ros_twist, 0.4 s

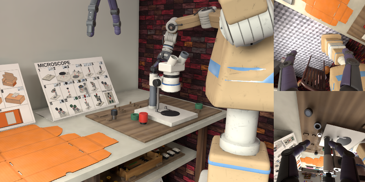R 427 -521 170, 18 35 -92, -95 31 -7, 52, tips 0 -35 146, 0 34 147. L 350 290 438, 0 0 -100, 0 -100 0, 126, tips 0 75 146, 0 -74 147. Base. Camera 47 904 452, 33 -91 -24, -94 -34 1

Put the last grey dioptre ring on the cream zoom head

right_twist: {linear: {x: 0.026, y: -0.016, z: -0.168}, angular: {x: 0.18, y: 0.12, z: -0.37}}
right_gripper: {position: 0.053}
right_thumb: {thumb_x: 0.000, thumb_y: 0.000, thumb_z: 0.000}
right_index: {index_x: 0.000, index_y: 0.000, index_z: 0.000}
left_twist: {linear: {x: 0.000, y: 0.000, z: 0.000}, angular: {x: 0.00, y: 0.00, z: 0.00}}
left_gripper: {position: 0.126}
left_thumb: {thumb_x: 0.000, thumb_y: 0.000, thumb_z: 0.000}
left_index: {index_x: 0.000, index_y: 0.000, index_z: 0.000}
cmd_vel: {linear: {x: 0.000, y: 0.000}, angular: {z: 0.000}}
